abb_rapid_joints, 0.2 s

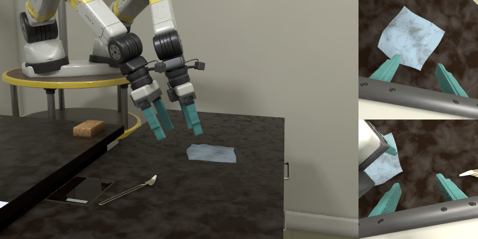R joints 1 59 16 80 -11 24 -32, 769 28 103, 29 33 -90, 71 -71 -3, 78. L joints -4 61 6 71 -43 51 -74, 761 136 97, 14 28 -95, 94 -33 4, 78. Camera 1786 -539 433, -83 50 -25, 51 86 2
T_ROB_R: MoveAbsJ [1.3,59.0,15.9,79.8,-10.6,24.3,-32.2], vmax, fine, tool0;
T_ROB_R: g_MoveTo 78.0;
T_ROB_L: MoveAbsJ [-4.2,61.1,6.3,71.1,-42.9,50.8,-73.6], vmax, fine, tool0;
T_ROB_L: g_MoveTo 77.8;

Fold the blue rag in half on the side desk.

T_ROB_R: MoveAbsJ [-0.7,62.7,17.3,77.3,-11.6,21.9,-33.9], vmax, fine, tool0;
T_ROB_L: MoveAbsJ [-1.1,65.4,7.3,63.2,-45.5,50.9,-84.7], vmax, fine, tool0;
